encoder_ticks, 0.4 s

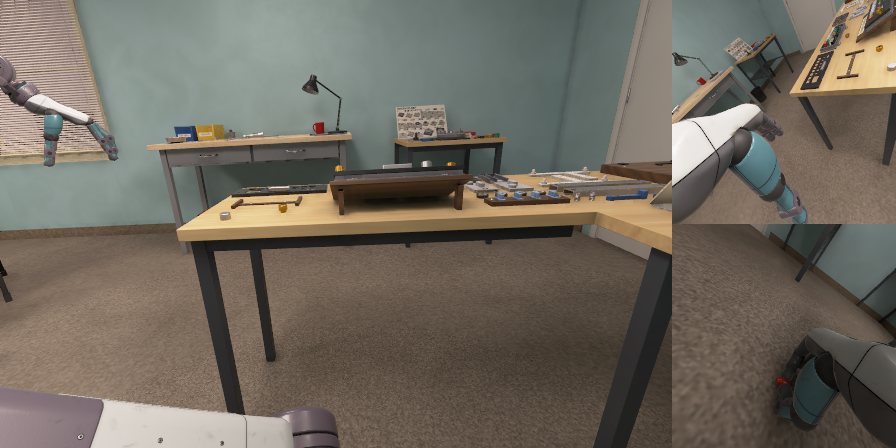R joints 101 16 -142 89 -156 80 -10, 518 -148 -1, 4 -3 -100, 69 -72 5, 0, tips 24 43 133, 28 69 135, 8 55 85. L joints 102 123 -33 118 114 -66 9, 520 573 919, 0 0 -100, -100 0 0, 119, tips 22 14 152, 30 -130 154, 6 -130 154. Torso joints 68. Base. Camera 380 -550 969, 68 66 -31, 69 -73 -5
3199,2229,432,3060,269,2960,1930,0,24,43,133,28,69,135,8,55,85,3205,3450,1671,3395,3348,1298,2145,119,22,14,152,30,-130,154,6,-130,154,68,0,0,2048

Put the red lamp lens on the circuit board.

3228,2246,435,3119,274,2989,1932,0,25,46,131,28,65,133,8,55,80,3205,3450,1670,3395,3349,1298,2145,119,22,14,152,30,-130,154,6,-130,154,68,0,0,2048
